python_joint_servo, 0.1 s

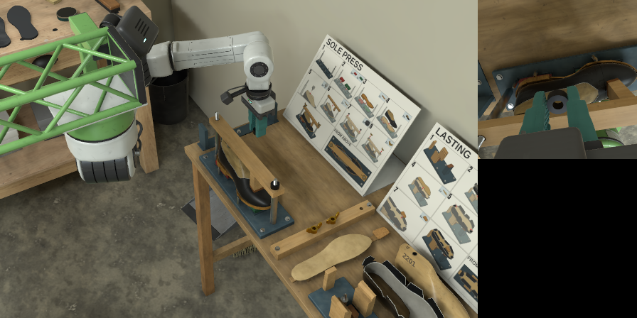R joints -66 82 83 96 -83 -97 -29, 786 138 190, 1 0 -100, 0 -100 0, 23. Torso joints 423. Base. Camera 112 -933 1302, 36 62 -70, 87 -50 0
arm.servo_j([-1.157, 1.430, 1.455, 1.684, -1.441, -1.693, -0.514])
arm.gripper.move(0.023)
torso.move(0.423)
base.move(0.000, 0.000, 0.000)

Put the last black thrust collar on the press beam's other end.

arm.servo_j([-1.269, 1.417, 1.397, 1.704, -1.437, -1.758, -0.412])
arm.gripper.move(0.012)
torso.move(0.425)
